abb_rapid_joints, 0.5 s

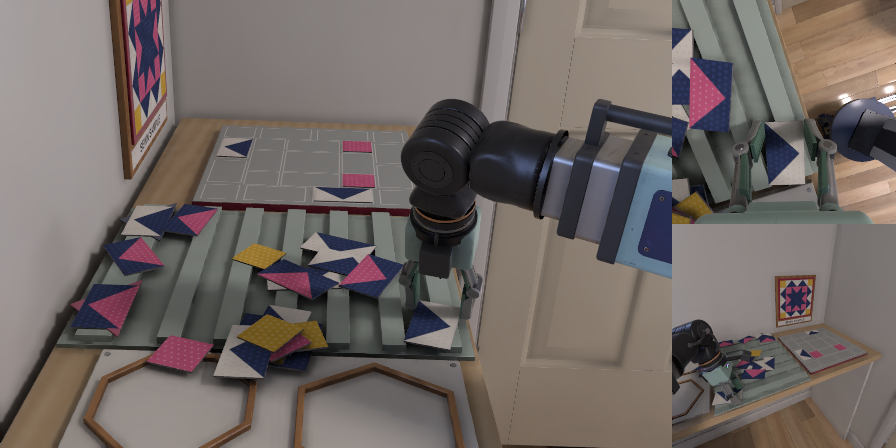R joints -13 93 18 3 -20 -89 -101, 550 36 31, 14 -31 -94, -92 -40 0, 50. Torso joints 546. Base. Camera 141 730 510, 57 -70 -44, -76 -65 4
MoveAbsJ [-12.9,93.4,18.2,2.8,-19.6,-89.4,-101.0], vmax, fine, tool0;
g_MoveTo 50.2;
Set_torso [546.2];
Set_base [0.0,0.0,0.0];

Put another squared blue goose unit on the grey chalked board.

MoveAbsJ [-8.6,95.8,29.3,14.1,-19.0,-89.7,-107.3], vmax, fine, tool0;
g_MoveTo 46.3;
